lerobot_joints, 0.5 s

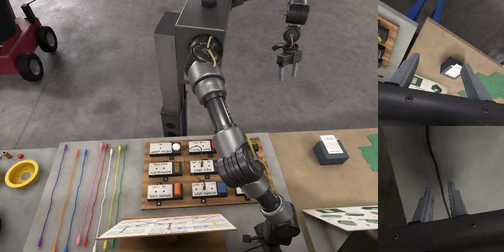R joints 71 65 -120 59 -45 15 65, 404 -676 32, -1 0 -100, -47 88 0, 24. L joints 106 22 -110 123 -56 -10 134, 464 75 280, 20 -28 -94, 82 58 0, 70. Torso joints 905. Base. Camera 161 -915 1032, -12 60 -79, 98 21 0
{"right_j1.pos": 71.4, "right_j2.pos": 65.1, "right_j3.pos": -119.8, "right_j4.pos": 59.3, "right_j5.pos": -44.9, "right_j6.pos": 14.7, "right_j7.pos": 64.5, "right_grip.pos": 21, "left_j1.pos": 105.7, "left_j2.pos": 21.8, "left_j3.pos": -110.4, "left_j4.pos": 123.5, "left_j5.pos": -55.9, "left_j6.pos": -9.7, "left_j7.pos": 134.4, "left_grip.pos": 63, "t1.pos": 905.1, "forward.pos": 0.0, "left.pos": 0.0, "turn_left.pos": 0.0}

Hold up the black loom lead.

{"right_j1.pos": 67.4, "right_j2.pos": 62.8, "right_j3.pos": -119.2, "right_j4.pos": 55.3, "right_j5.pos": -42.0, "right_j6.pos": 16.4, "right_j7.pos": 65.1, "right_grip.pos": 21, "left_j1.pos": 105.7, "left_j2.pos": 21.7, "left_j3.pos": -110.4, "left_j4.pos": 123.3, "left_j5.pos": -55.9, "left_j6.pos": -9.6, "left_j7.pos": 134.4, "left_grip.pos": 63, "t1.pos": 905.1, "forward.pos": 0.1, "left.pos": 0.0, "turn_left.pos": 0.0}
